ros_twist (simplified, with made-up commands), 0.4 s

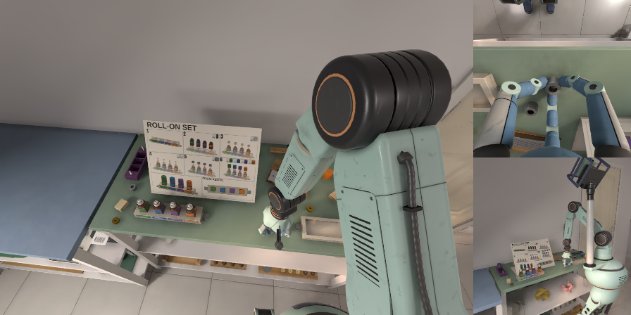R 317 117 821, -1 0 -100, 50 87 -1, 22, tips 0 -18 146, 18 10 146, -16 10 146. Base. Camera 44 218 1562, 62 7 -78, 11 -99 0

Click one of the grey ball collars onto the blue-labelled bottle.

twist: {linear: {x: -0.001, y: 0.000, z: 0.057}, angular: {x: 0.00, y: 0.00, z: 0.00}}
gripper: {position: 0.007}
thumb: {thumb_x: 0.000, thumb_y: 0.000, thumb_z: 0.000}
index: {index_x: 0.000, index_y: 0.000, index_z: 0.000}
middle: {middle_x: 0.000, middle_y: 0.000, middle_z: 0.000}
cmd_vel: {linear: {x: 0.000, y: 0.000}, angular: {z: 0.000}}
